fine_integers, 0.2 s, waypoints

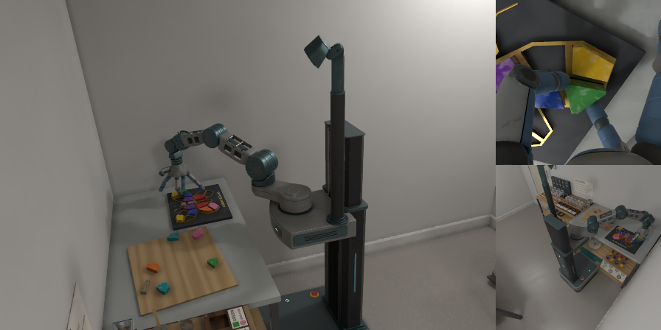R 526 -501 43, -1 0 -100, -32 -95 0, 37, tips 0 -27 157, 114 0 146, 0 28 158, -114 0 146. Base. Camera 544 1517 1042, -17 -90 -41, -97 22 -8
52632,-50054,4315,30974,-5075,-95,3653,0,-2732,15750,11396,0,14578,0,2822,15794,-11445,0,14615,0,0,0

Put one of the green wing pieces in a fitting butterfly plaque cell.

52634,-50084,3818,31001,-4883,83,2157,0,-2422,15713,11404,0,14570,0,2376,15629,-11481,0,14563,30,0,4
